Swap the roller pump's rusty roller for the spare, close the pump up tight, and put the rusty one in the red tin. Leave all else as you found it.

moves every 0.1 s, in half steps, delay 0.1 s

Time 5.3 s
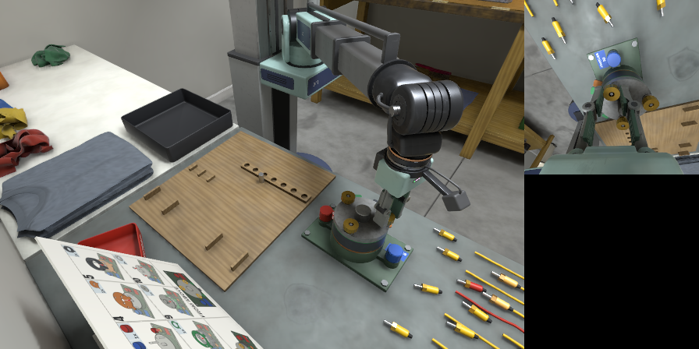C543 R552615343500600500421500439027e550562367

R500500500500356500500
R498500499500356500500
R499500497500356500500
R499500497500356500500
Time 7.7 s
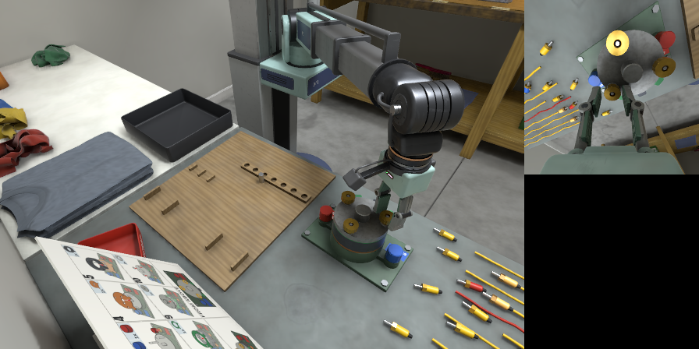C543 R552615343500600500467500595035e550562367

R500482500500546500500
R500488500500592500500
R500496500500626500500
R500500500500640500500
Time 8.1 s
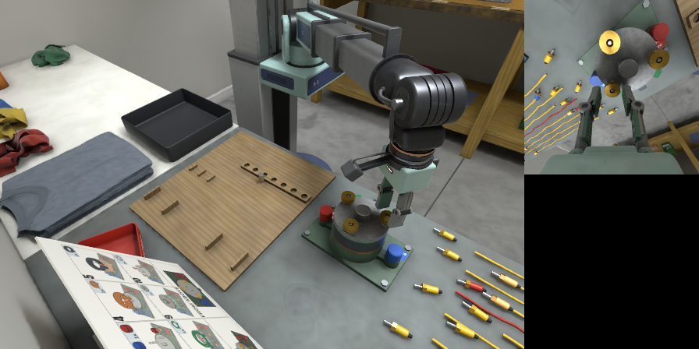C543 R552613343500600500488500599035e550560367

R500500500500642500500
R500500500500644500500
R500500500500644500500
R500500500500644500500
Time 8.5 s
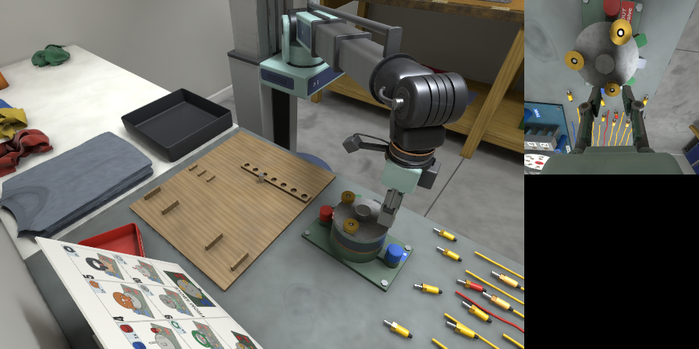C543 R552612343500600500572500570035e551560367

R500500500500644500500
R500500500500644500500
R499500502500646500500
R499500502500646500500
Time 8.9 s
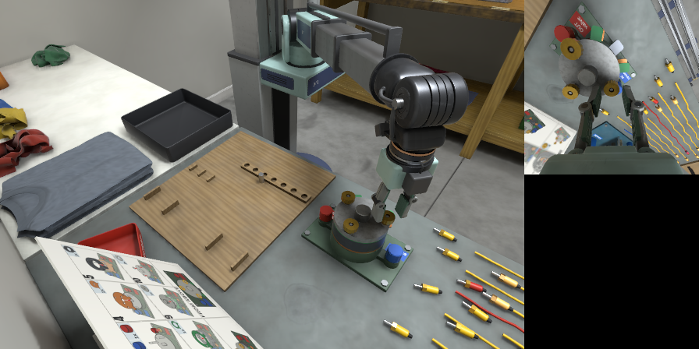C543 R552612343500600500600500505035e551560367

R500500500498644499500
R500500500498644499500
R500500500500644500500
R500500500500644500500
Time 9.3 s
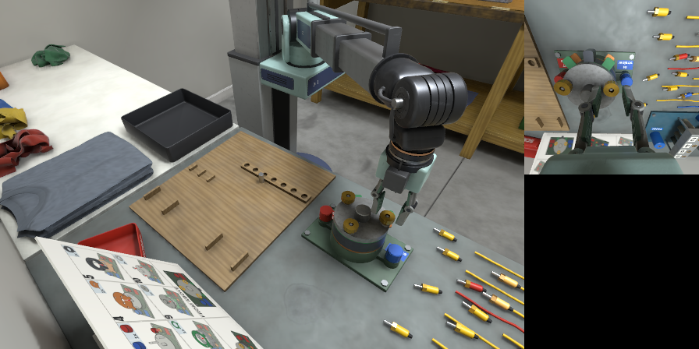C543 R552612343500600500563500422035e550560367

R500500500500644500500
R500500500500644500500
R500500500500644500500
R500500500500646500500
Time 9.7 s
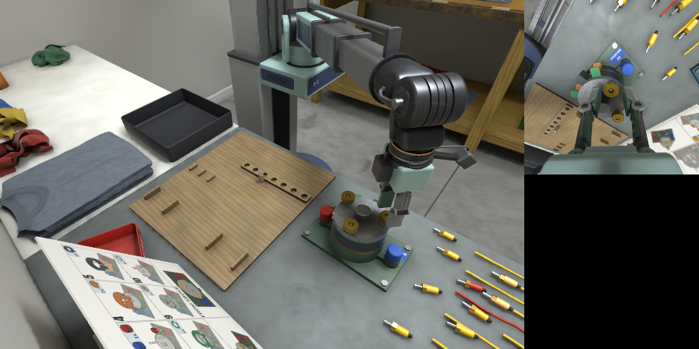C543 R552612343500600500495500400035e550560367

R500500500500646500500
R500502500500638500500
R500510500500598500500
R500520500
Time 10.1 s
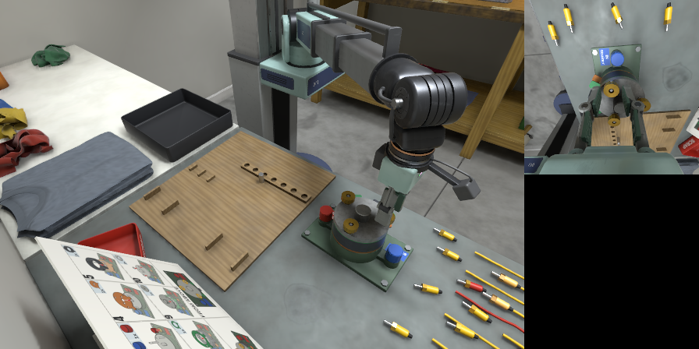C543 R552613343500600500423500436035e550560367

R500518500500518500500
R500512500
hold
R500502500500500500483
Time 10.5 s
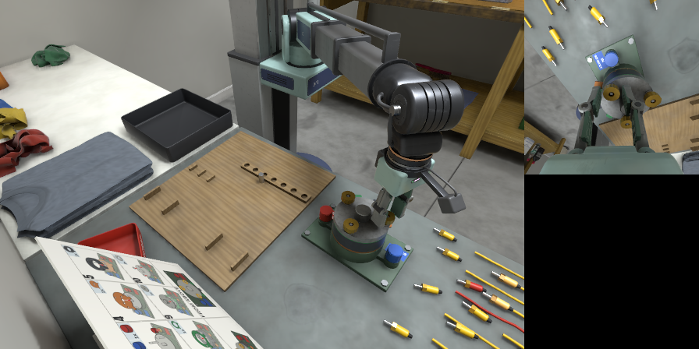C543 R552615343500600500410500456035e550562367

hold
hold
hold
hold
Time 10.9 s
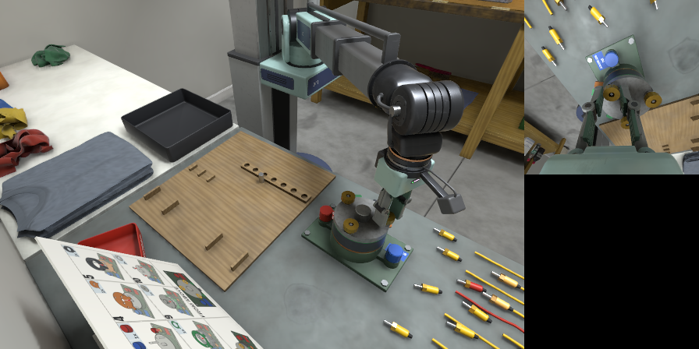C543 R552615343500600500410500456027e550562367

hold
R500500500500454500500
R500500500500408500500
R500500500500370500500
R500500500500360500500
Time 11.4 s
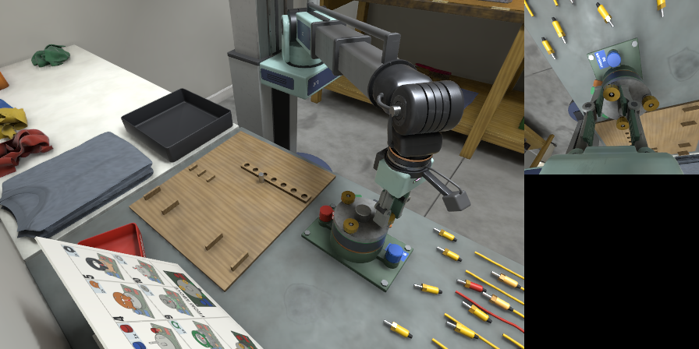C543 R552615343500600500421500438027e550562367

R498500499500356500500
R498500499500356500500
R498500499500356500500
R498500499500356500500
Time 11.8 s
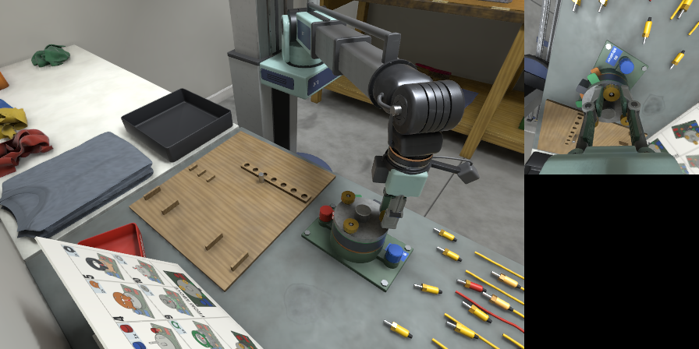C543 R552615343500600500491500400027e550562367

R499500497500354500500
R499500497500354500500
R499500497500354500500
R499500497500356500500
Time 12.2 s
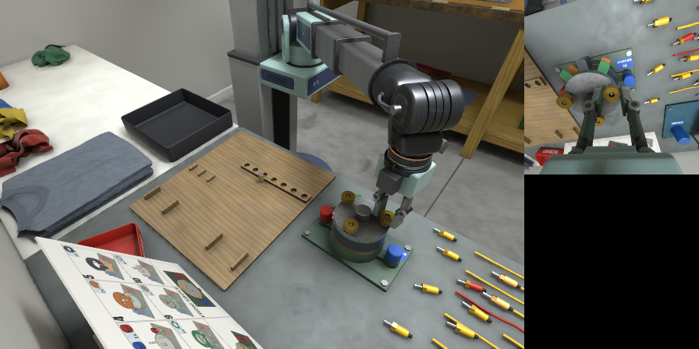C543 R552615343500600500568500426027e550562367

R499500497500356500500
R499500497500356500500
R499500497500356500500
R499500497500356500500
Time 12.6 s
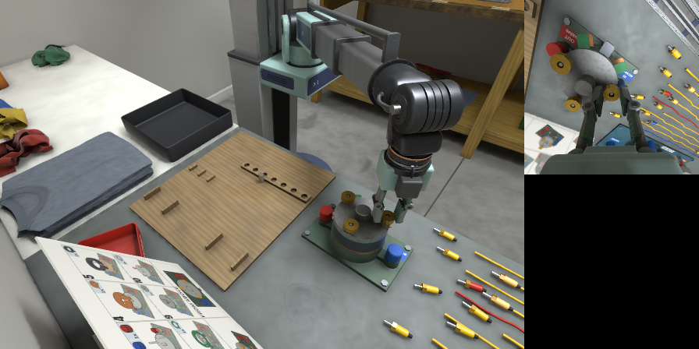C543 R552615343500600500600500500027e550562368

R499500497500356500500
R501500498500354500500
R501500498500354500500
R501500498500354500500
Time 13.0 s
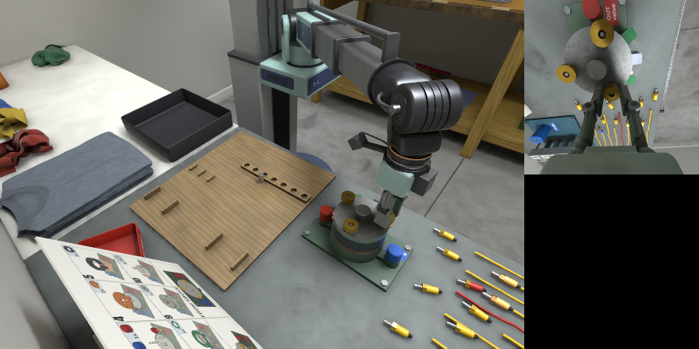C543 R552615343500600500567500574027e550562368

R501500498500356500500
R501500498500364500510
R501500498500402500508
R501500498500446500500
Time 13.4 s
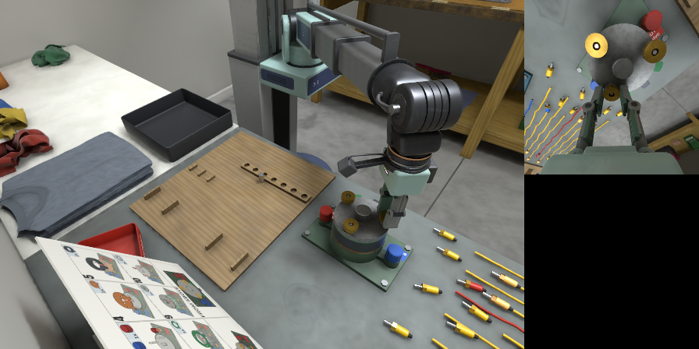C543 R552615343500600500491500600027e550562368

hold
R500498500
R500490500
R500482500500508500500
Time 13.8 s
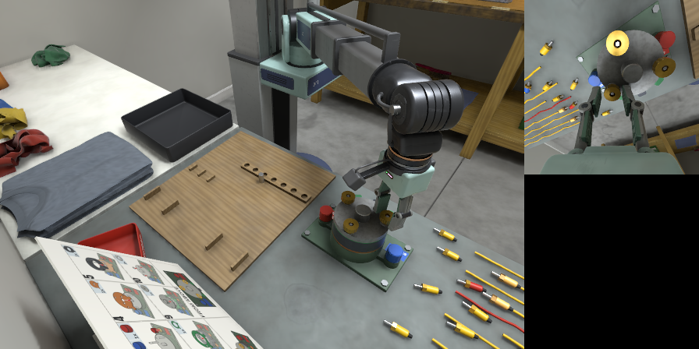C543 R552615343500600500467500595035e550562367

R500482500500546500500
R500488500500592500500
R500496500500626500500
R500500500500640500500
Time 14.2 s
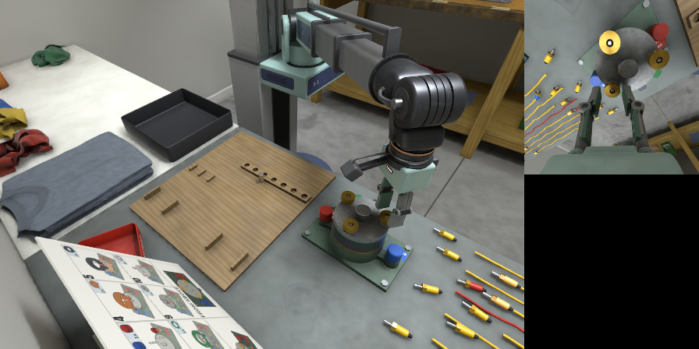C543 R552613343500600500488500599035e550560367

R500500500500642500500
R500500500500644500500
R500500500500644500500
R500500500500644500500
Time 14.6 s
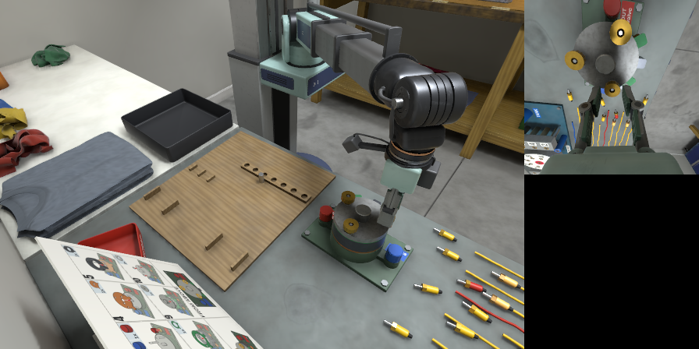C543 R552612343500600500564500577035e550560367

R500500500500644500500
R500500500500644500500
R500500500500646500500
R500500500500646500500
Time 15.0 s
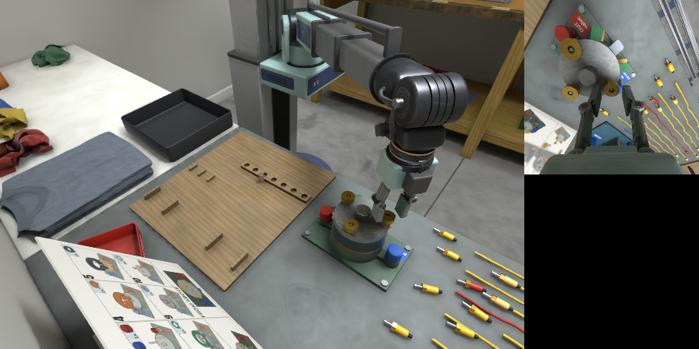C543 R552612343500600500600500505035e551560367

R500500500500644500500
R500500500498644499500
R500500500498644499500
R499500502500644500500
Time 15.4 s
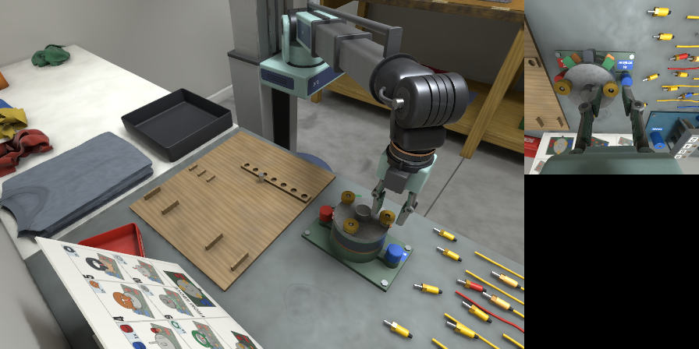C543 R552612343500600500570500429035e551560367

R500500500500644500500
R500500500500644500500
R500500500500644500500
R500500500500646500500
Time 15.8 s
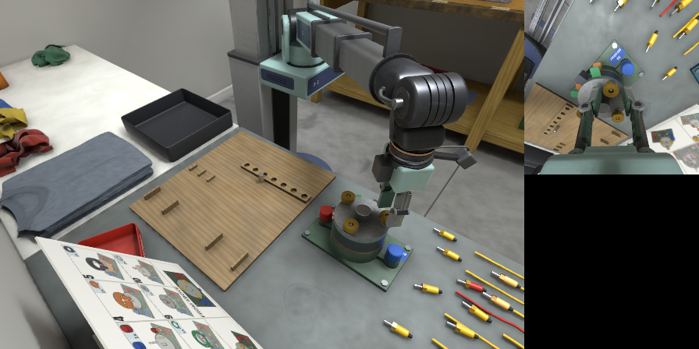C543 R552612343500600500495500400035e550560367

R500500500500646500500
R500502500500638500500
R500510500500598500500
R500520500
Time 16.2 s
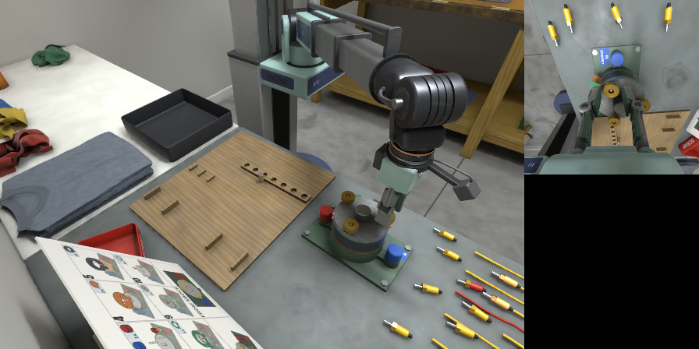C543 R552613343500600500423500436035e550560367

R500518500500518500500
R500512500
hold
R500502500500500500483
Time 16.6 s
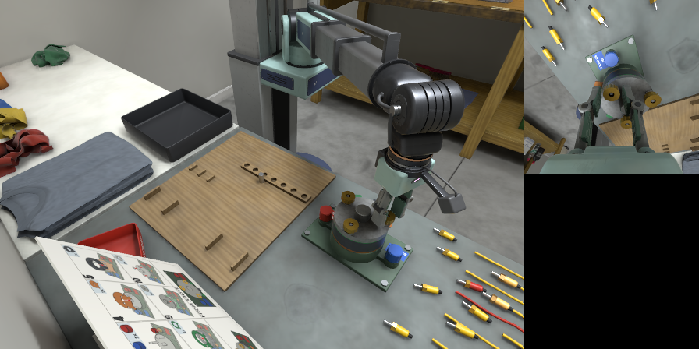C543 R552615343500600500410500456035e550562367

hold
hold
hold
hold
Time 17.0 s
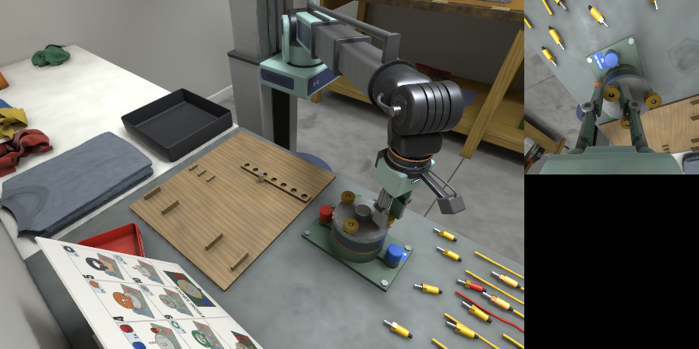C543 R552615343500600500410500456027e550562367

hold
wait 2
R500500500500454500500
R500500500500408500500
R500500500500370500500
